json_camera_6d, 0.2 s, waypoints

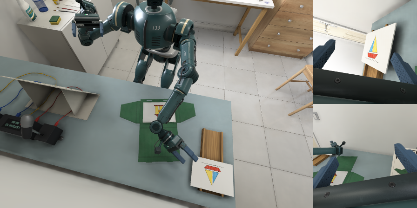R -325 -337 666, 22 88 -42, -96 13 -23, 110. L 146 256 640, 70 70 -13, -27 43 86, 110. Base. Camera 790, 2 -50 -87
{"right": {"position": [-0.325, -0.337, 0.666], "rotation": [0.150, -0.457, -0.877, -0.963, 0.134, -0.234], "gripper": 0.110}, "left": {"position": [0.146, 0.256, 0.640], "rotation": [-0.661, 0.565, -0.493, -0.272, 0.432, 0.860], "gripper": 0.110}, "base": [0.000, 0.000, 0.000]}

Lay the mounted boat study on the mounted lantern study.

{"right": {"position": [-0.325, -0.338, 0.666], "rotation": [0.149, -0.457, -0.877, -0.963, 0.134, -0.234], "gripper": 0.110}, "left": {"position": [0.150, 0.259, 0.645], "rotation": [-0.661, 0.563, -0.496, -0.273, 0.435, 0.858], "gripper": 0.110}, "base": [0.000, 0.000, 0.000]}
